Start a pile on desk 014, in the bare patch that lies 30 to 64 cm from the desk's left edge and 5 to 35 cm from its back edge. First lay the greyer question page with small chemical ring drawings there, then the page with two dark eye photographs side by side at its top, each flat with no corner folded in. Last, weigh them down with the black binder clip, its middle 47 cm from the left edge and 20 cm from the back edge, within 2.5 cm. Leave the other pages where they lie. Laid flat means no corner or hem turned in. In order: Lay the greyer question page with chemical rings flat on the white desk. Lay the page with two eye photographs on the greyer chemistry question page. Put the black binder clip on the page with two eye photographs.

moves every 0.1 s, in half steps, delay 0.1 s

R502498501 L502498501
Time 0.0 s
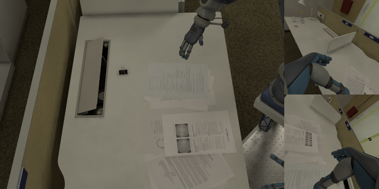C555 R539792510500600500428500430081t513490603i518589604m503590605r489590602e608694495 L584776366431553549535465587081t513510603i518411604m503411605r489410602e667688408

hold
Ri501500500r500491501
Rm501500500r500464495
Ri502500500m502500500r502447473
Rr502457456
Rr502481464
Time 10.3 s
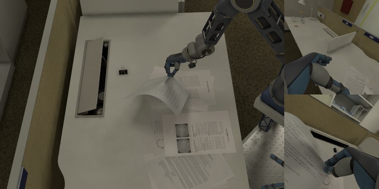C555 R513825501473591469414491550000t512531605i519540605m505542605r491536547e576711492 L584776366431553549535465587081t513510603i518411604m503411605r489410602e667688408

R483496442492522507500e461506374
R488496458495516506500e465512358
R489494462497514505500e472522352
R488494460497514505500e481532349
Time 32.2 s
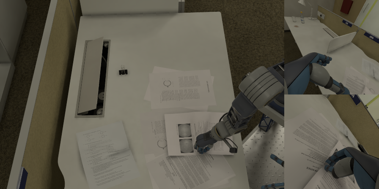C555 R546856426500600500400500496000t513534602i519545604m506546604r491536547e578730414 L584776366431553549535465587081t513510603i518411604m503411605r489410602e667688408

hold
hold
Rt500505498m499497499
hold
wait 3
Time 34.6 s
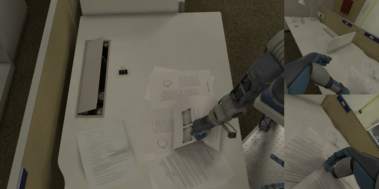C555 R541826426500600500400500496000t513534602i520544604m505545603r491536547e596704429 L584776366431553549535465587081t513510603i518411604m503411605r489410602e667688408

hold
hold
hold
hold
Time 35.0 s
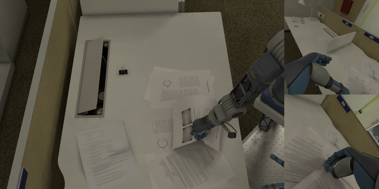C555 R541826426500600500400500496000t513534602i520544604m505545603r491536547e596704429 L584776366431553549535465587081t513510603i518411604m503411605r489410602e667688408

hold
hold
R492492500505494503500
R482484501510486505500
R471474500515476508500
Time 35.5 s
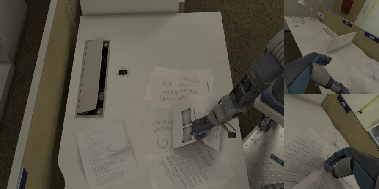C555 R539825426499600502400499493000t513534602i520544604m505545603r491536547e597704428 L584776366431553549535465587081t513510603i518411604m503411605r489410602e667688408

R462466499519468509500
R454460499524460512500
R448460501525456514500
R446464501523452514500
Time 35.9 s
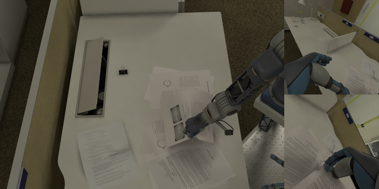C555 R530818426489598516406495467000t513534602i520544604m505545603r491536547e598702430 L584776366431553549535465587081t513510603i518411604m503411605r489410602e667688408

R446468501518452513500
R448474501514450513500
R451478502510448512500
R449482504507446510500i499497499
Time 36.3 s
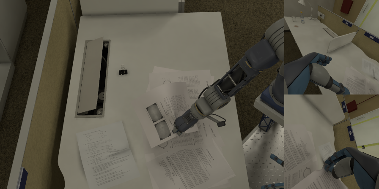C555 R518812426473594521424493435000t513534602i520544604m505545603r491536547e591701440 L584776366431553549535465587081t513510603i518411604m503411605r489410602e667688408

R447486503505446509500
R436492502504448507500
R424494503504450505500e437532562
R412498507501454504500e433544542
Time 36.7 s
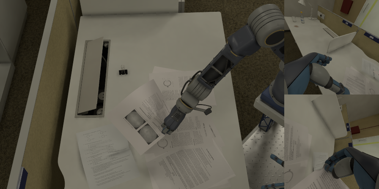C555 R504810426460591512455492411000t513534602i519544604m505545603r491536547e579705455 L584776366431553549535465587081t513510603i518411604m503411605r489410602e667688408

R409500508501456502500e433556513
R408508506500458500500e429570498
R406524505500460494500
R414544506500466487500
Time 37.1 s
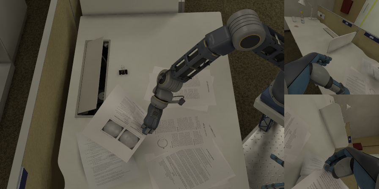C555 R484811427458591499485492401000t512534602i519544604m505545603r491536547e564720456 L584776366431553549535465587081t513510603i518411604m503411605r489410602e667688408

R441570505502476479500
R467588501504488472500
R483596499506496469500
R491596498506498469500
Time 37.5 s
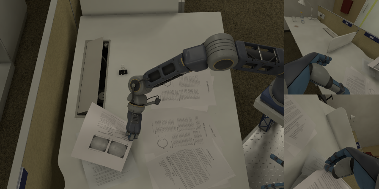C555 R473828427476597496499496400000t512534602i519544604m505545603r491536547e550745454 L584776366431553549535465587081t513510603i518411604m503411605r489410602e667688408

R496588499503500474500
R498576499503500482500
R498564501502500491500
R500554500
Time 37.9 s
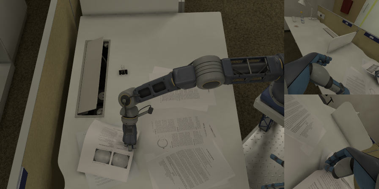C555 R472846427493600499499499400000t512534602i519544604m505545603r491536547e545766454 L584776366431553549535465587081t513510603i518411604m503411605r489410602e667688408

R501544502
R500534500500500500500
hold
R502504501
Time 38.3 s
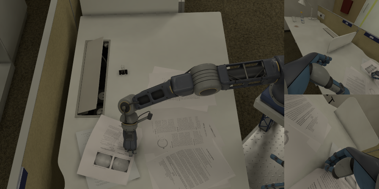C555 R472856427495600499499499400000t512534602i519544604m505545603r491536547e544773454 L584776366431553549535465587081t513510603i518411604m503411605r489410602e667688408

R502498501
hold
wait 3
Rt501504499i500498499m500499500
Rt501496501i500505501m501506501r500499502
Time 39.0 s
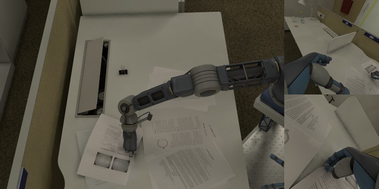C555 R472856427494600499499499400000t512534602i519544604m505545603r491536547e544773454 L584776366431553549535465587081t513510603i518411604m503411605r489410602e667688408

Rt500484502i501516501m501516502r500498505
Rt500477502i500520501m500520502r500499505
Rt500478501i500517500m500516501r500499505
Rt500483500r500499505
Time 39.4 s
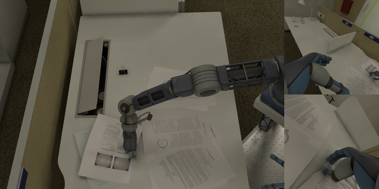C555 R472855427494600499499499400034t512516604i520563606m505564606r491534552e544772454 L584776366431553549535465587081t513510603i518411604m503411605r489410602e667688408

Rt500488500i500504500
hold
Rt501496500
Rt501499500
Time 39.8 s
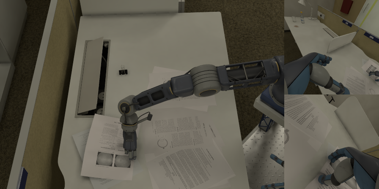C555 R472855427494600499499499400049t512505604i520567605m505567605r492533556e544772454 L584776366431553549535465587081t513510603i518411604m503411605r489410602e667688408

Rt501502501i500499500m500499500
Rt501509500i500497499m500496499r500501498
Rt501514500i500495500m500494499r500500497
Rt501514499i500495500m500495499
